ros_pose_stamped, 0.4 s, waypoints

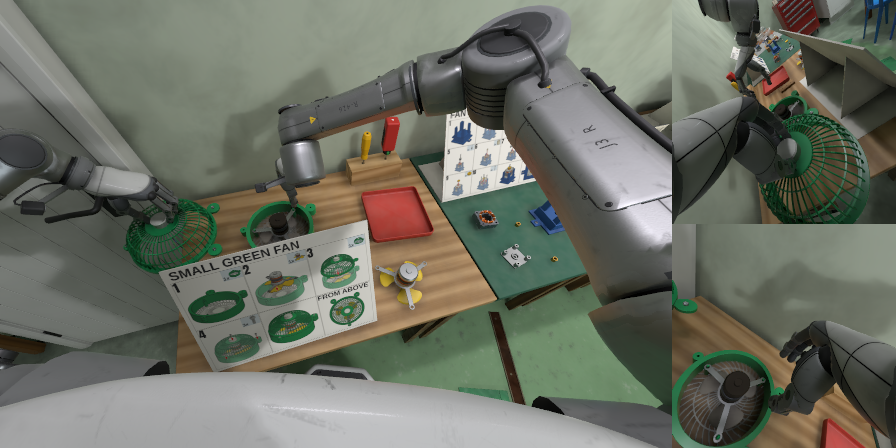R 590 175 185, 3 8 -100, 91 40 6, 64, tips 12 11 133, 25 91 136, 7 91 135, -11 91 132. L 451 454 225, 1 0 -100, -35 94 0, 29, tips 15 -28 134, 24 -73 136, 5 -72 135, -11 -66 131. Base. Head 5 56. Camera 127 10 729, 56 4 -83, 8 -100 0
right_pose: {position: {x: 0.5899, y: 0.1755, z: 0.1851}, orientation: {x: -0.544, y: -0.838, z: -0.043, w: 0.008}}
right_gripper: {position: 0.0637}
right_thumb: {thumb_x: 0.0121, thumb_y: 0.0109, thumb_z: 0.1334}
right_index: {index_x: 0.0247, index_y: 0.0906, index_z: 0.1355}
right_middle: {middle_x: 0.0070, middle_y: 0.0911, middle_z: 0.1349}
right_ring: {ring_x: -0.0112, ring_y: 0.0908, ring_z: 0.1317}
left_pose: {position: {x: 0.4514, y: 0.4537, z: 0.2251}, orientation: {x: -0.175, y: 0.985, z: -0.001, w: 0.003}}
left_gripper: {position: 0.0289}
left_thumb: {thumb_x: 0.0149, thumb_y: -0.0277, thumb_z: 0.1336}
left_index: {index_x: 0.0245, index_y: -0.0734, index_z: 0.1357}
left_middle: {middle_x: 0.0055, middle_y: -0.0720, middle_z: 0.1352}
left_ring: {ring_x: -0.0110, ring_y: -0.0662, ring_z: 0.1313}
base: {forward: 0.0000, left: 0.0000, turn_left: 0.000}
head: {pan: 0.082, tilt: 0.970}

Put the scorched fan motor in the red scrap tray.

right_pose: {position: {x: 0.5622, y: 0.2172, z: 0.1515}, orientation: {x: -0.433, y: -0.902, z: -0.005, w: 0.000}}
right_gripper: {position: 0.0640}
right_thumb: {thumb_x: 0.0123, thumb_y: 0.0110, thumb_z: 0.1335}
right_index: {index_x: 0.0250, index_y: 0.0908, index_z: 0.1355}
left_pose: {position: {x: 0.4514, y: 0.4537, z: 0.2255}, orientation: {x: -0.175, y: 0.985, z: -0.001, w: 0.003}}
left_gripper: {position: 0.0143}
left_thumb: {thumb_x: 0.0159, thumb_y: -0.0657, thumb_z: 0.1186}
left_index: {index_x: 0.0222, index_y: -0.0475, index_z: 0.1264}
left_middle: {middle_x: 0.0056, middle_y: -0.0592, middle_z: 0.1302}
head: {pan: 0.083, tilt: 0.969}
